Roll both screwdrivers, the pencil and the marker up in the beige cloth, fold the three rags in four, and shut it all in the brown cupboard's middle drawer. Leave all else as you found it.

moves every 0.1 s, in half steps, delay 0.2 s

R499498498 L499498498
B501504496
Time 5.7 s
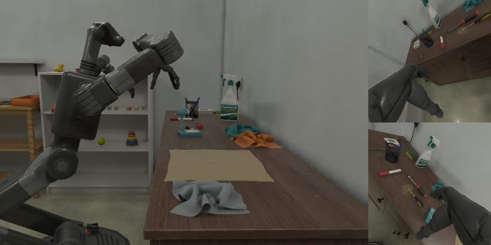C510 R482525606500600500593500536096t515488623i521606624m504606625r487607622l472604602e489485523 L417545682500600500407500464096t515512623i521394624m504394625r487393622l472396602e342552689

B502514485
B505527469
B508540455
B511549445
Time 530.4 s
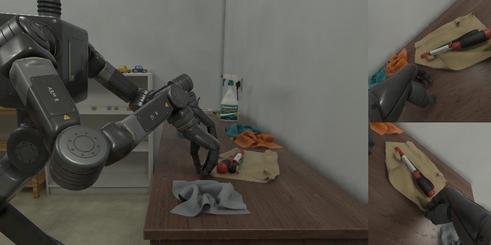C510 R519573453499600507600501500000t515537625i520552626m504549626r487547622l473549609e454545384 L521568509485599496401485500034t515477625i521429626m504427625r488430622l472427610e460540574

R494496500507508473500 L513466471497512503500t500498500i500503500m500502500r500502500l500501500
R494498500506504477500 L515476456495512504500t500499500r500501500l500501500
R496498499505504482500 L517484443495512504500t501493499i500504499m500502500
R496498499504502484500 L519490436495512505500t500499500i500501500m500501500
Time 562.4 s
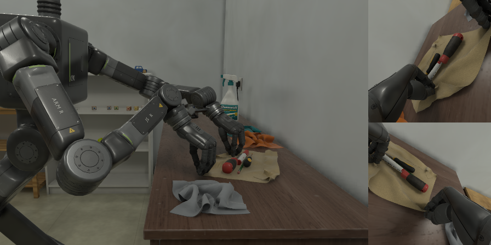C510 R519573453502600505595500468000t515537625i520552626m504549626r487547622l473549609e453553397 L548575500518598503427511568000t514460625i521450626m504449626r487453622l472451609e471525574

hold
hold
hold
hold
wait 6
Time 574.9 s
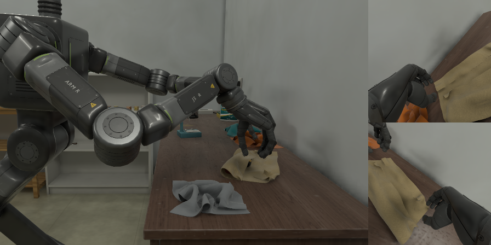C510 R553558447500600505600500504026t515526625i521568625m504567625r487567622l473570609e471537397 L575561511519598494408520532027t515474624i521433626m504432625r487433622l472430609e478518566

R501498502500492500500 L500500500501500502500t500493499i500505499m500502500
R505500505499486498500t500502500i500501500m500499500 L503502497501500504500t500499500i500501500m501500500
R507504504499480498500t501509498i500497499m500498499e504490493 L505502496502500506500t500493498i500504499m500502499
R510504507498472499500t500501500i500499500m500499500 L507504496502500506500t500502501i500498500m500501500
R510504507498468499500m500499500 L509504495502500508500
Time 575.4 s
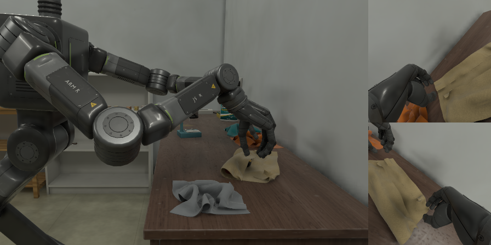C510 R554559448500600504599500512019t515531624i521566625m504564625r487564622l473566609e471536397 L576562511517598494407518532021t515470623i521436625m504433625r487433622l472431609e478517564

R511504509498464499500 L509506495502500508500m500500501
R510506507498464499500 L511506495502500508500
R511506509498464499500t500499500 L509506495502500508500
R511506509498466499500 L509506495502500508500
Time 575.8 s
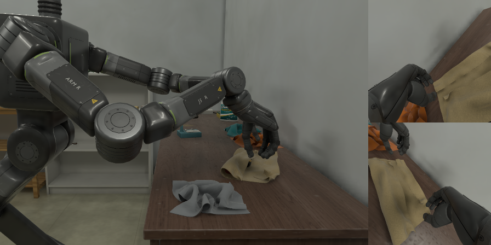C510 R556560450499600503595500532017t515531625i521564625m504563625r487564622l473566609e473534396 L577563510512599495406513532023t515472624i521434625m504434625r487433622l472431609e481516559

R511504509498466499500 L509506495504500507500
R511506509499466498500 L509506495504500507500
R513508511499464498500 L507506494502500506500
R513510511499464498500 L505506496
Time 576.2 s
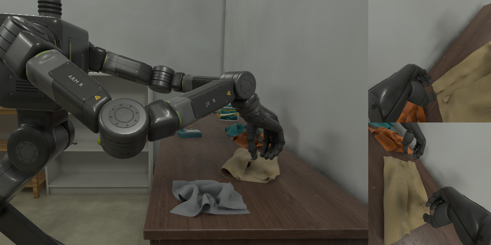C510 R559562451500600501585500553018t515530625i521564625m504563625r487564622l473566609e475532398 L580565509507600497406508533024t515472625i521434625m504434626r487433622l472431609e483514552

R513512511499464498500 L504508499
R513512509500466500500 L501508498
R513512511500464500500 L501508498
R513514509500466500500 L501508498
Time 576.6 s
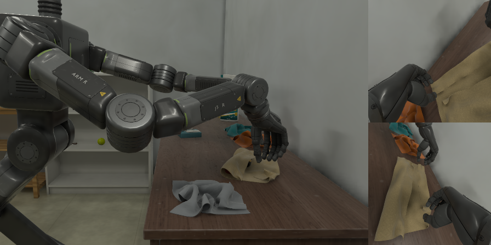C510 R562564453500600500570499572018t515530625i521564625m504563625r487564622l473566609e478529402 L581567508505600498406505533024t515472625i521434625m504434626r487433622l472431609e484513548

R513514509499468498500 L503508497
R510516507499472498500 L501510498
R506520507499480498500 L500514500
R501524504 L498518501
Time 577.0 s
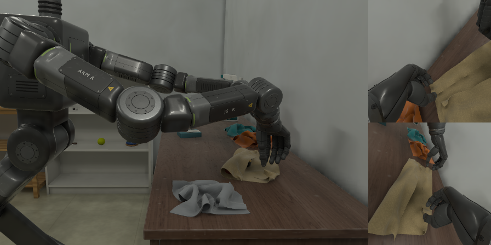C510 R565567455500600500552499585018t515530625i521564625m504563625r487564622l473566609e482525408 L582569508505600498406505533024t515472625i521434625m504434626r487433622l472431609e484514545

R500524500 L496518501
R498522501 L496514501
R498516501 L496510499
R498508501 L496506499
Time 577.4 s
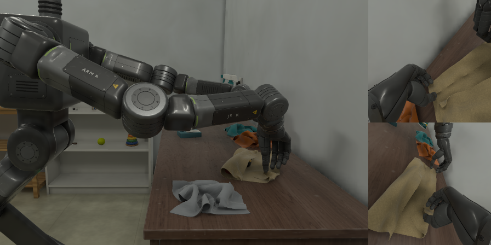C510 R566572455500600500547499588018t515530625i521564625m504563625r487564622l473566609e482526411 L582573508505600498406506533024t515472625i521434625m504434626r487433622l472431609e484515542

hold
hold
hold
hold
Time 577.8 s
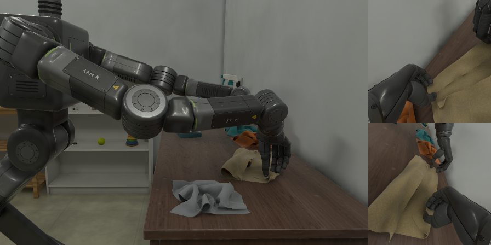C510 R566574455501600500547499588018t515530625i521564625m504563625r487564622l473566609e482526411 L582575507505600498406506533024t515472625i521434625m504434626r487433622l472431609e484515541

L496498501
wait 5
L494496502
hold
hold
R496498501
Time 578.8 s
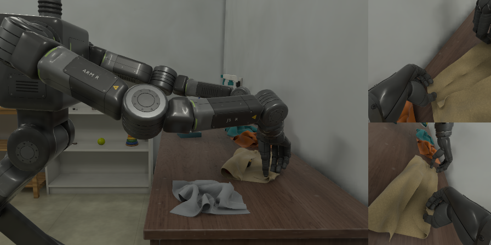C510 R566574455501600500547499588018t515530625i521564625m504563625r487564622l473566609e482526411 L582575508505600498406506533024t515472625i521434625m504434626r487433622l472431609e484515542

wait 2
Rt500503500i500498500m500497500r500497500l500498500 L496498499t500496500i500502501m500503500r500503500l500503500
R498500501t500506500i500496500m500495500r500495500l500496500 L497498497t500494500i500504501m500505500r500506500l500505500
Ri500496500m500495500r500494500 L497498497i500505500m500506500l500505500
Rt500505500i500496500m500495500r500494500l500496500 L499498496t500495500i500507500m500506500r500506500l501505500
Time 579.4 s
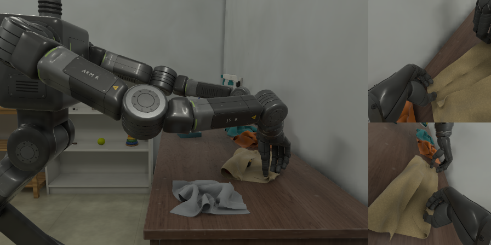C510 R566575455501600500547499588012t515534625i521561625m504560625r487560622l472563609e482526411 L582575507505600498406506533017t515469625i521437626m504437626r487437622l472435609e484515542

Rt500505500i500496500m500495500r500494500l500496500 Lt500495500i500507500m500506500r500506500l501505500
Rt500506500i500496500m500495500r500494500l500496500 L500496500t500495500i500506500m500506500r500506500l500505500
Rt500506499i500495500m500494499r500494500l500496500 Lt500494499i500508499m500506499r500506500l500505500
Rt500508499i500495500m500494499r500494500l500496500 Lt500494499i500507499m500506499r500506500l500505500
